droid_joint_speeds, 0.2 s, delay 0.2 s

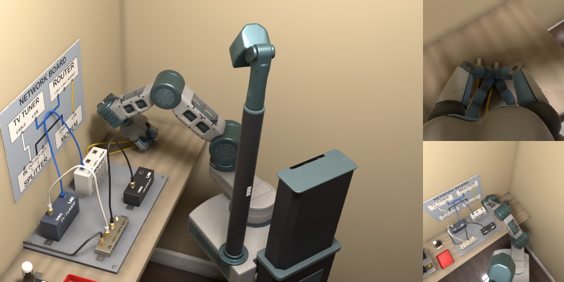R joints -1 -47 42 91 62 59 -146, 566 108 24, 8 -60 -79, -78 46 -43, 7, tips 0 -13 154, 9 0 153, 0 13 154, -10 0 153. Torso joints 552. Base. Camera -910 912 1312, 64 -47 -61, -55 -83 7

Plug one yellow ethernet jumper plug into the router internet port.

[-0.02, 0.05, 0.01, -0.01, 0.06, 0.25, 0.30, 0.88, 0.000, 0.000, 0.000, 0.000, 0.000, 0.000, 0.000, 0.000, 0.000, -0.005, 0.000, 0.003, 0.000, 0.000, 0.000, 0.00]
